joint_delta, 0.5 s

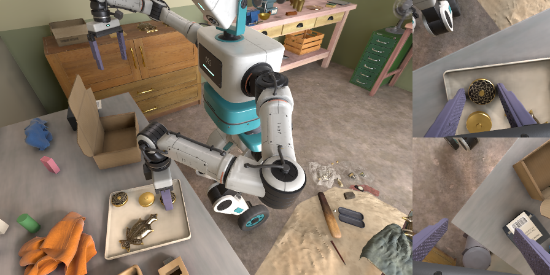R joints 120 58 -97 90 -75 106 -96, 467 -348 979, 6 1 -100, 77 64 5, 128. L joints 79 62 -80 114 85 -92 44, 415 282 767, 0 0 -100, 13 99 0, 62. Torso joints 220. Base. Camera 444 688 1374, -28 -68 -67, -92 39 -1

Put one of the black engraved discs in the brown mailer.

L500500500500500500500492 B500500500
